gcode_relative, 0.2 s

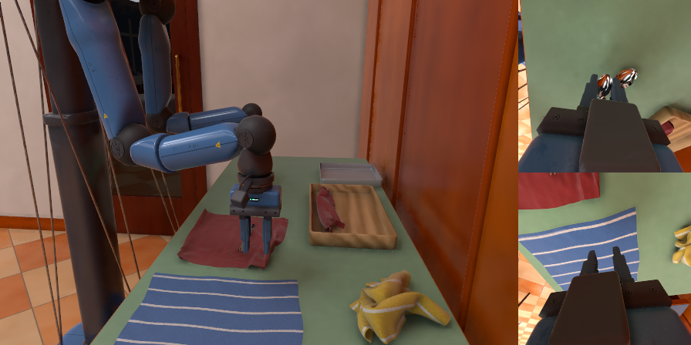R 473 -370 109, 0 0 -100, 100 0 0, 30. L 372 267 59, 0 0 -100, 97 24 0, 27. Base. Camera 568 -1043 468, -12 95 -29, 99 13 -1

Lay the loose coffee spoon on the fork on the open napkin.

T2 G91 G1 X2.6 Y-12.1 Z5.7 A0.0 B0.0 C-5.0 S0.0
